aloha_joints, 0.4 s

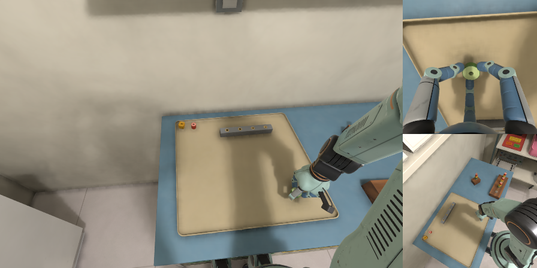R joints 31 13 139 15 20 -101, 244 -163 840, 0 0 -100, 55 84 0, 29, tips 0 -21 147, 21 12 147, -20 12 147. Torso joints 228. Base. Camera 50 202 1469, 61 -7 -79, -11 -99 0
[0.540, 0.235, 2.425, 0.256, 0.349, -1.763, 0.21, 0.000, -0.021, 0.147, 0.021, 0.012, 0.147, -0.020, 0.012, 0.147, 0.228, 0.000, 0.000, 0.000]

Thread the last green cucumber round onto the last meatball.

[0.694, 0.160, 2.330, 0.211, 0.535, -1.858, 0.10, 0.000, -0.018, 0.146, 0.017, 0.009, 0.145, -0.017, 0.009, 0.145, 0.228, 0.000, 0.000, 0.000]
